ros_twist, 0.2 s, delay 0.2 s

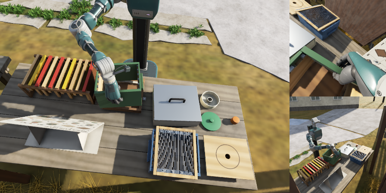R 659 -53 180, -30 14 -94, 94 20 -27, 13, tips 16 35 124, 22 63 125, 5 64 125, -12 62 121, -27 58 109. Base. Camera 1144 87 1052, -50 0 -87, -9 99 5

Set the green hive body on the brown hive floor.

twist: {linear: {x: 0.000, y: 0.000, z: 0.000}, angular: {x: 0.00, y: 0.00, z: 0.00}}
gripper: {position: 0.000}
thumb: {thumb_x: 0.000, thumb_y: 0.000, thumb_z: 0.000}
index: {index_x: 0.000, index_y: 0.000, index_z: 0.000}
middle: {middle_x: 0.000, middle_y: 0.000, middle_z: 0.000}
ring: {ring_x: 0.000, ring_y: 0.000, ring_z: 0.000}
little: {little_x: 0.000, little_y: 0.000, little_z: 0.000}
cmd_vel: {linear: {x: 0.000, y: 0.000}, angular: {z: 0.00}}
